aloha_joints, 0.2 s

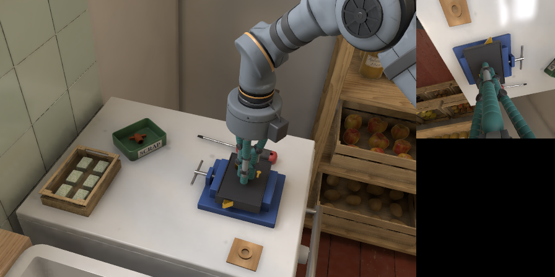R joints 67 -31 52 85 -14 51 -169, 470 -398 76, -1 0 -100, 87 49 -1, 8. Torso joints 840. Camera 395 221 714, 19 -73 -66, -96 -28 4
[1.167, -0.541, 0.908, 1.478, -0.241, 0.891, -2.944, 0.06, 0.840]

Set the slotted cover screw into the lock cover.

[1.167, -0.541, 0.916, 1.477, -0.239, 0.881, -2.940, 0.04, 0.840]
